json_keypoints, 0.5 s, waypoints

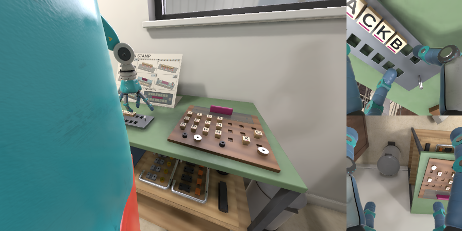R 449 -108 410, 0 0 -100, 0 100 0, 126, tips 0 -73 123, 72 0 123, 0 72 123, -72 0 123. L 205 572 60, 0 -1 -100, 75 66 -1, 33, tips 0 23 123, 93 0 111, 0 -23 123, -89 0 114. Base. Head 60 30. Camera 121 78 290, 43 75 -50, 87 -50 0
{"right": {"points": [449.8, -107.9, 530.2, 449.2, -180.8, 410.1, 449.3, -34.7, 410.3], "thumb": [0.0, -72.6, 123.2], "index": [72.4, 0.0, 123.3], "middle": [0.0, 72.4, 123.3], "ring": [-72.4, 0.0, 123.3]}, "left": {"points": [204.7, 573.2, 180.3, 224.6, 589.5, 60.2, 184.8, 554.5, 60.5], "thumb": [0.0, 23.4, 123.0], "index": [93.0, 0.0, 111.4], "middle": [0.0, -23.0, 123.2], "ring": [-89.2, 0.0, 113.8]}, "base": [0.0, 0.0, 0.000], "head": [1.046, 0.524]}

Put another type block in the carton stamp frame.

{"right": {"points": [450.6, -107.9, 529.8, 450.0, -180.7, 409.7, 450.0, -34.6, 410.0]}, "left": {"points": [337.5, 432.3, 191.3, 357.9, 449.3, 71.3, 316.8, 414.8, 71.4], "index": [96.0, 0.0, 108.3], "middle": [0.0, -24.4, 123.1], "ring": [-96.1, 0.0, 108.7]}}
